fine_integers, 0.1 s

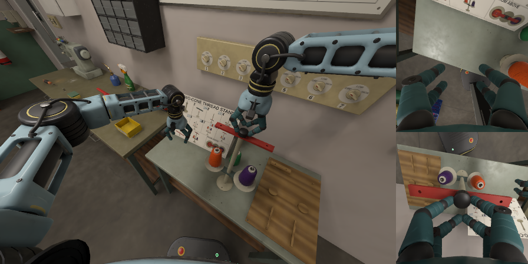R 454 -126 419, 0 0 -100, 36 93 0, 25, tips 18 -20 131, 19 21 131, -19 7 127, -19 -6 127. L 540 129 248, 0 0 -100, -17 -98 0, 59, tips 19 37 131, 19 -38 131, -19 -37 131, -19 37 131. Base. Camera 135 6 731, 68 6 -74, 8 -100 0
45413,-12560,41909,-5777,-30872,-42,2456,1843,-2007,13087,1857,2070,13113,-1857,662,12667,-1857,-572,12701,54022,12864,24782,31264,-2729,-24,5878,1873,3742,13114,1857,-3756,13096,-1857,-3664,13095,-1857,3664,13128,0,0,0

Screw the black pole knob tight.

45453,-12169,41965,-2954,-31254,-39,3004,1840,-2415,12985,1857,2472,13060,-1857,1065,12664,-1857,-974,12700,54006,12908,24794,31264,-2727,-18,5829,1873,3722,13113,1857,-3721,13095,-1857,-3640,13137,-1857,3683,13132,-25,-6,-1
